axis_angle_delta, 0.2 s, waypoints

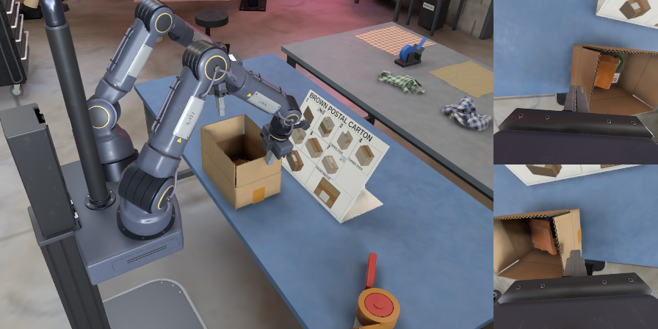R 494 -107 198, -5 27 -96, 0 -96 -27, 0. L 494 231 198, -6 -28 -96, -1 -96 28, 1. Base. Camera -162 -1078 1083, 40 68 -61, 86 -50 1

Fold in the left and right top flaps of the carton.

right position: 0.6 0.5 -1.5; rotation: 0.99 0.00 -0.11 4.1; gripper: 0.4
left position: 0.7 -0.6 -1.4; rotation: -1.00 0.00 -0.06 3.8; gripper: 0.5
base: 0.0 -0.1 0.0
